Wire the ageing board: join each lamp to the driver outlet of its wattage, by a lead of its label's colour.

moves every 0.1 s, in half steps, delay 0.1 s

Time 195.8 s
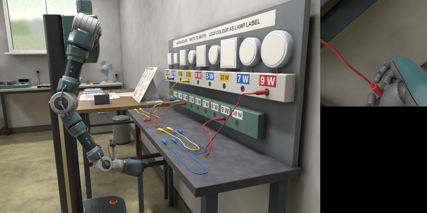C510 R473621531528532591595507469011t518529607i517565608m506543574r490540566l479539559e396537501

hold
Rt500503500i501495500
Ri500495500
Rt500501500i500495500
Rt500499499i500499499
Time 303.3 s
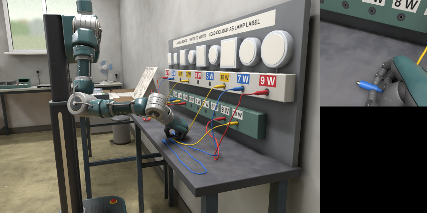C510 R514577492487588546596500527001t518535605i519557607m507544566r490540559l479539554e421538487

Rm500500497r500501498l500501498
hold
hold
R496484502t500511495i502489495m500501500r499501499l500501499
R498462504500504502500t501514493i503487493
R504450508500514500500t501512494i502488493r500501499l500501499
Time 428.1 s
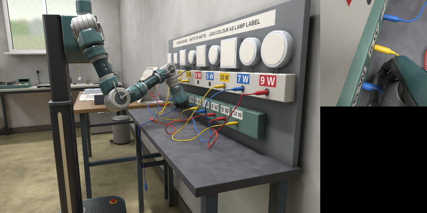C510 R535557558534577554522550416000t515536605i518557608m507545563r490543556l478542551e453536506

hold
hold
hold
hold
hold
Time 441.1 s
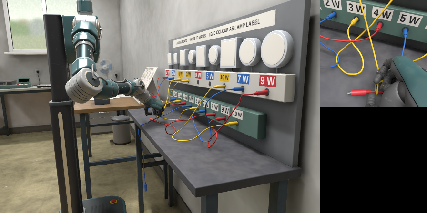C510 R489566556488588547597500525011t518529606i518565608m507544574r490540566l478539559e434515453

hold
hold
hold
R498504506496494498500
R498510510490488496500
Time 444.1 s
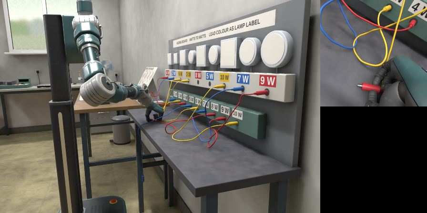C510 R488577562487596523587500550002t518534606i519557607m506544570r490540562l479539556e444520461

hold
Ri502492496m500500497r500501497l500501498
hold
hold
Rt501508496m500500497r499501499l500501499
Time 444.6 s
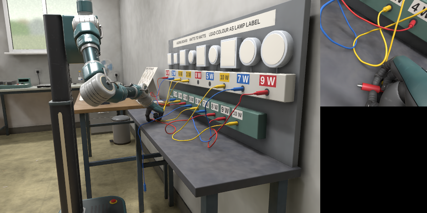C510 R488577562487596523587500550002t518534606i519557608m506545566r490541558l479540553e444520461

hold
hold
Rm500500498r500501499l500501499
hold
hold
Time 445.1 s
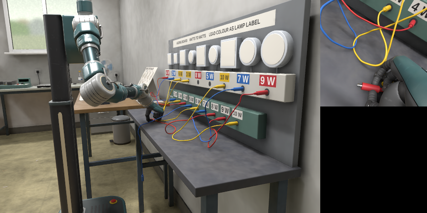C510 R488577561487596523587500550002t518534606i520557608m506545564r490541557l478541552e444520461

hold
hold
hold
hold
hold
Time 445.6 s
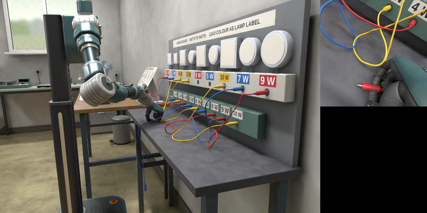C510 R488577561487596523587500550002t518534606i520557608m506545563r490542556l478542551e444520461

hold
hold
hold
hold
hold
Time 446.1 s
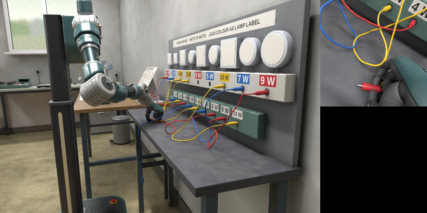C510 R488577561487596523587500550002t518534606i520557608m506545563r490542556l478542551e444520461

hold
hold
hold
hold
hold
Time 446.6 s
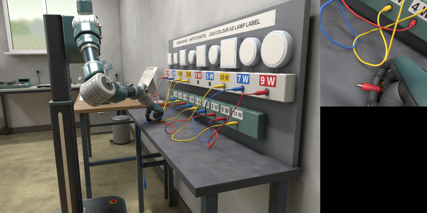C510 R488577561487596523587500550002t518534606i520557608m506545563r490542556l478542551e444520461

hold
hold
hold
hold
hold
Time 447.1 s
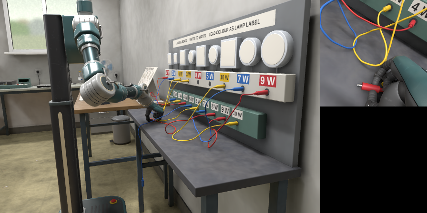C510 R488577561487596523587500550002t518534606i520557608m506545563r490542556l478542551e444520461

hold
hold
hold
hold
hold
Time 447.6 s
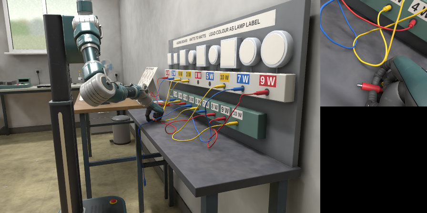C510 R488577561487596523587500550002t518534606i520557608m506545563r490542556l478542551e444520461

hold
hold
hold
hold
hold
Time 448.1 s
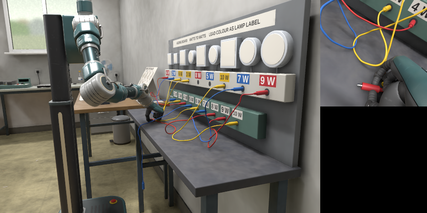C510 R488577561487596523587500550002t518534606i520557608m506545563r490542556l478542551e444520461

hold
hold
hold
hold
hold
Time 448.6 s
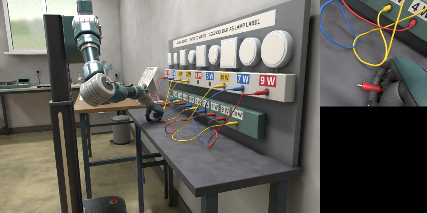C510 R488577561487596523587500550002t518534606i520557608m506545563r490542556l478542551e444520461

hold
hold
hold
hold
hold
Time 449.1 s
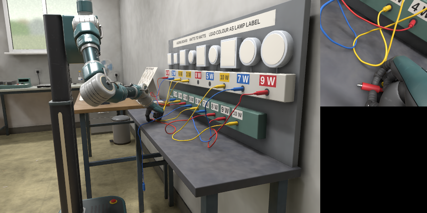C510 R488577561487596523587500550002t518534606i520557608m506545563r490542556l478542551e444520461

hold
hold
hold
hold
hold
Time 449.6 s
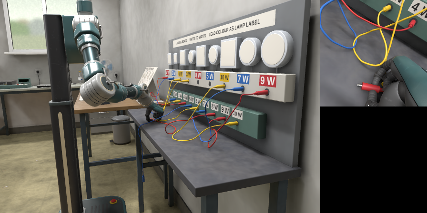C510 R488577561487596523587500550002t518534606i520557608m506545563r490542556l478542551e444520461

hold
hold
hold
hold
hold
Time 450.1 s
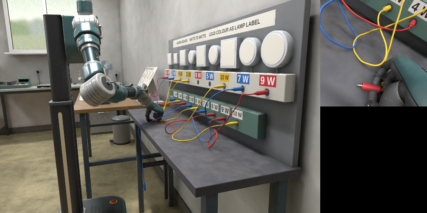C510 R488577561487596523587500550002t518534606i520557608m506545563r490542556l478542551e444520461

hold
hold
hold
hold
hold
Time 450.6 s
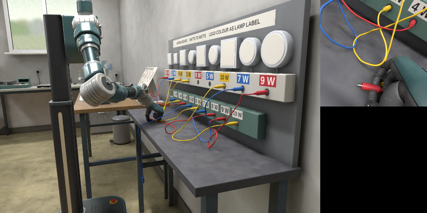C510 R488577561487596523587500550002t518534606i520557608m506545563r490542556l478542551e444520461

R496480498502504504500t501510496i501490495r500501500
R494456494504510508500t501514493i502486492m500500501
R498432490506518514500t501513493i502487492
R500420484508524518500t500509495i501491495m500501500r500501499e512470476
R504422482510526520500t500508496i501492496
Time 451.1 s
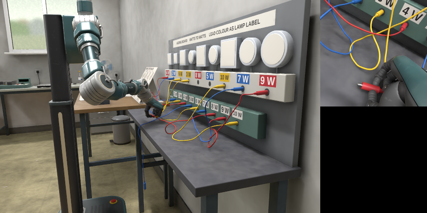C510 R488569560483595527590504544001t518534606i519556608m506545563r490543556l478542551e444518459

R508432482512526520500t500508497i501493497
R510440482512526522500
R510444482510528522500
R512452482510528520500
R516458484510528520500
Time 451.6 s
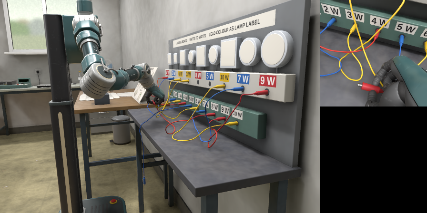C510 R490551555474587542596519521002t518534607i518556609m506546563r490544556l478542551e446511453

R518466484510526522500
R522472484512526522500
R522474482512528522500
R522474482510528522500
R520474482510526520500
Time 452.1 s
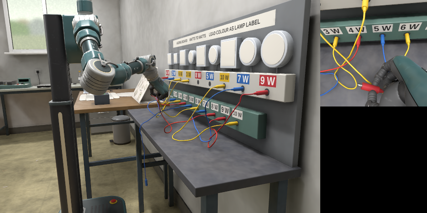C510 R495541551470576558593537499002t518534607i518556609m506546563r490544556l478542551e447507450

R522474484510526520500
R520476484510528522500
R522476484510528522500
R522476484510528520500
R522476484510526520500
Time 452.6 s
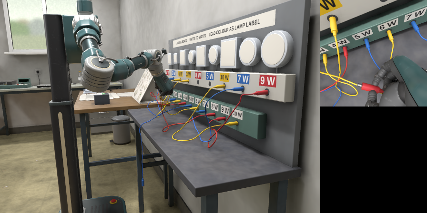C510 R502534546473564572581555481002t518534607i518556609m506546563r490544556l478542551e447505449

R524478484510526520500
R528482486510528520500
R532488486512528522500
R534490487512528522500
R534492487510528522500
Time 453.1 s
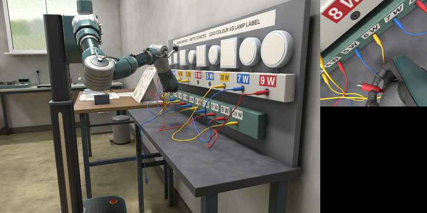C510 R510529542482552584562572469002t518534607i518556609m506546563r490544556l478542551e448505449

R536492487510526520500
R536492487510526520500
R534494487510528520500
R536492489510528520500
R536492489510528522500
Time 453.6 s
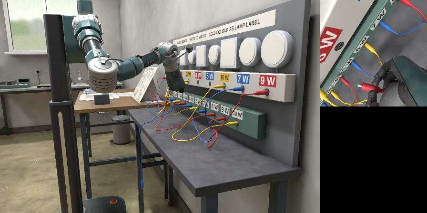C510 R519527539494542591541584464002t518534607i518556609m506546563r490544556l478542551e451506452

R538494493512526520500
R538496497510526518500
R530498502508520516500
R522500504506514512500
R510500504502508506500
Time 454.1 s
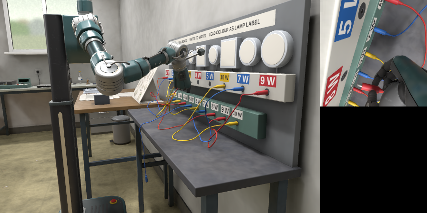C510 R530525537510533594515593466002t518534607i518556609m506546563r490544556l478542551e456509456

R502498502
hold
hold
hold
hold
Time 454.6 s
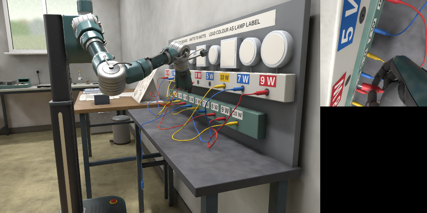C510 R533525537513532594510594467002t518534607i518556609m506546563r490544556l478542551e457509458

hold
hold
hold
hold
hold
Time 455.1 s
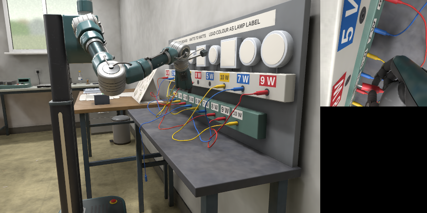C510 R533525537513532594510594467002t518534607i518556609m506546563r490544556l478542551e457509458

hold
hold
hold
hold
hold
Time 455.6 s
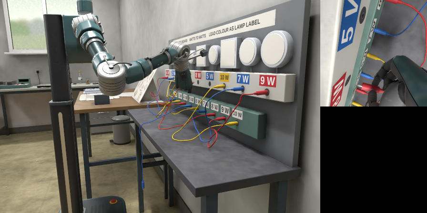C510 R533526537513532594510594467002t518534607i518556609m506546563r490544556l478542551e457509458

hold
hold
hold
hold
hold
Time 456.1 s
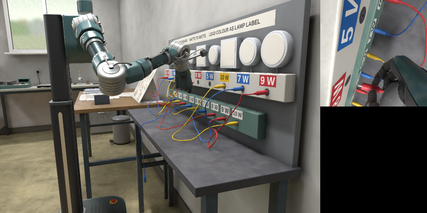C510 R533526537513532594510594467002t518534607i518556609m506546563r490544556l478542551e457509458

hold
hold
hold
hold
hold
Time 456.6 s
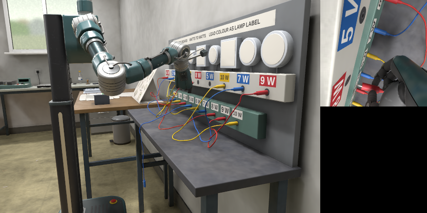C510 R533526537513532594510594467002t518534607i518556609m506546563r490544556l478542551e457509458

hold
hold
R498498504498508504500
R498498508496516508500
R498496512494522510500
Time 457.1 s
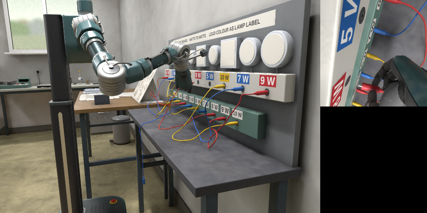C510 R533526537513532594509594466002t518534607i518556609m506546563r490544556l478542551e457509458

R498496514494524512500
R506496514494520512500
R512496510496512508500
R508496506498506504500
R500498502
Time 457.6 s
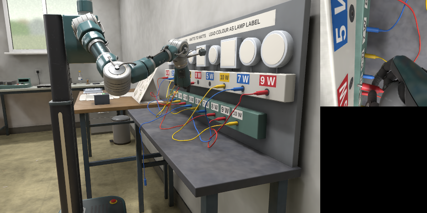C510 R535525540527539588493592461002t518534607i518556609m506546563r490544556l478542551e462510461

hold
hold
hold
hold
R498500502
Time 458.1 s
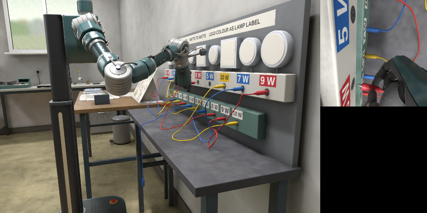C510 R536525540528539588492592461002t518534607i518556609m506546563r490544556l478542551e462510462

hold
hold
hold
hold
hold
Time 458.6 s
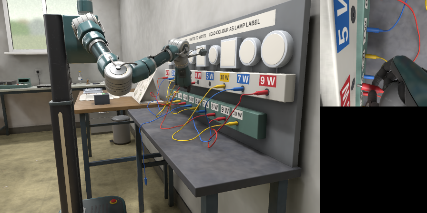C510 R536525540528539588492592461002t518534607i518556609m506546563r490544556l478542551e462510462

hold
R500498502494500498500
R502498502490502498500
R504498502492502498500
R504498502
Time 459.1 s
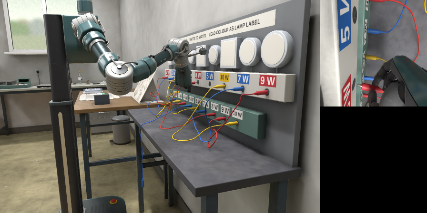C510 R536525540528542586493591459002t518534607i518556609m506546563r490544556l478542551e464510462

R506498502498500500500
R506498502
R506496500
R504494498t502508496
R504494494i502492495
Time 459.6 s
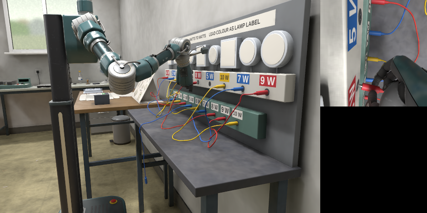C510 R538525540529544585492590456002t517534607i518557609m506546563r490544556l478542551e465509463

R506494492t502510495i502490494
Rt502512494i502489493
R504496498t503513493i502488493
Rt504515492i503487492
Rt504516491i503486491
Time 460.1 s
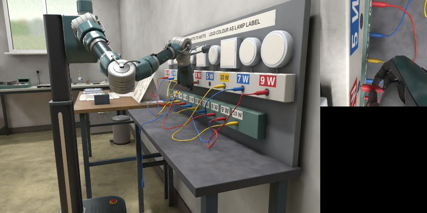C510 R539524539528544585493590456002t517534607i519556608m506546563r490544556l478542551e465509463

hold
Ri503487492
hold
hold
R502498498t505519488i503485490m500499500
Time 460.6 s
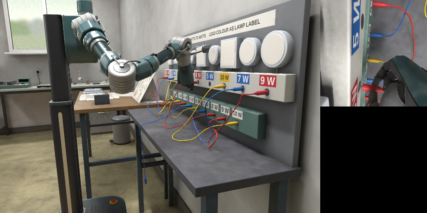C510 R539524539528544585493590456002t516534607i519556607m506546563r490544556l478542551e466509463

R504498498t506525483i505480486
R506498498t506526482i505479485
R508500500
R510500502
R512500502
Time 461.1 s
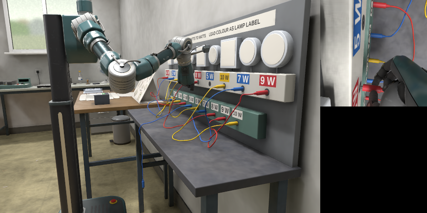C510 R539524539528544585493590456001t515535607i519556608m506545563r490544556l478542551e466509463

R514500502
R516498502
R518498504t506525483i505477483
R518500504
hold
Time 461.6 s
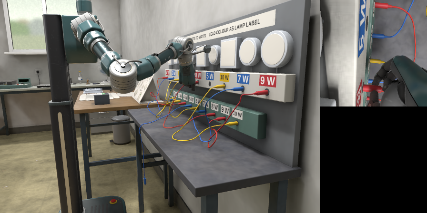C510 R541524539528544585493590456000t514535607i519556608m506545563r490544556l478542551e467509465

hold
hold
hold
hold
hold
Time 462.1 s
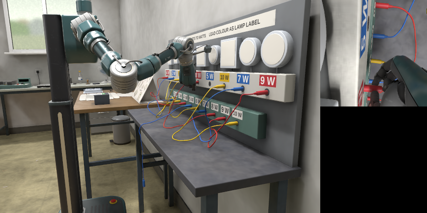C510 R541524539528544585492590456000t513535606i519556608m506545563r490544556l478542551e468509465

hold
hold
hold
hold
R512500504
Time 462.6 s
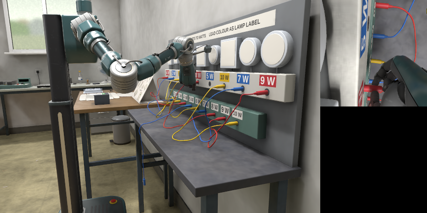C510 R541524539528544585492590456000t513535606i519556608m506545563r490544556l478542551e468509465

hold
hold
hold
hold
hold
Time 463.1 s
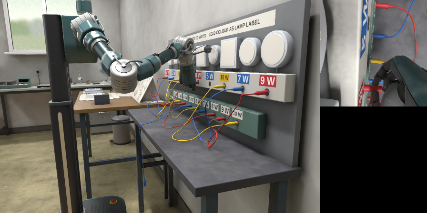C510 R541524539528544585492590456000t513536606i519556608m506545563r490544556l478542551e468509465

hold
hold
hold
hold
hold
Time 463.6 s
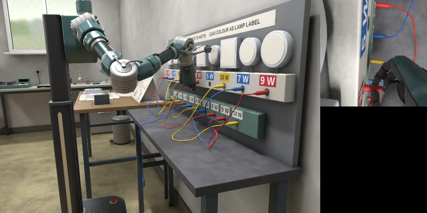C510 R541524539528544585492590456000t513536606i519556608m506545563r490544556l478542551e468509465

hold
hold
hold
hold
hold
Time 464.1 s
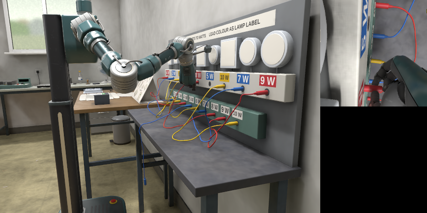C510 R541524539528544585492589456000t513536606i519556608m506545563r490544556l478542551e468509465

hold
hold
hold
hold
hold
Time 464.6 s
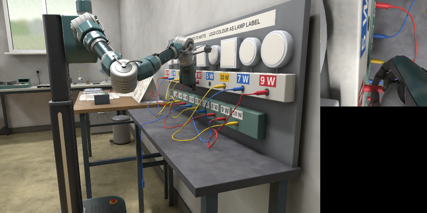C510 R541524539528544585492589456000t513536606i519556608m506545563r490544556l478542551e468509465

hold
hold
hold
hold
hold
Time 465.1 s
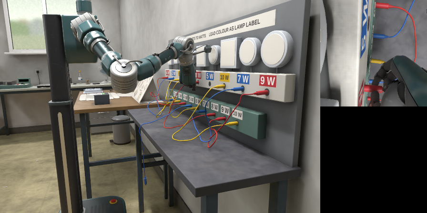C510 R541524539528544585492589456000t513536606i519556608m506545563r490544556l478542551e468509465

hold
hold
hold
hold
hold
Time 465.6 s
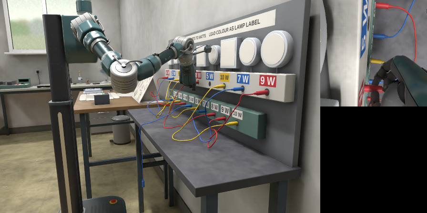C510 R541524539528544585492589456000t513536606i519556608m506545563r490544556l478542551e468509465

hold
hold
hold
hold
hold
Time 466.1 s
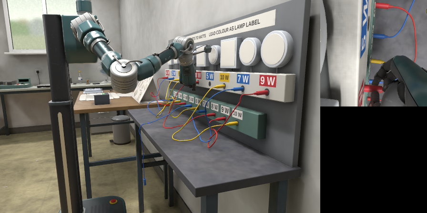C510 R541524539528544585492589456000t513536606i519556608m506545563r490544556l478542551e468509465

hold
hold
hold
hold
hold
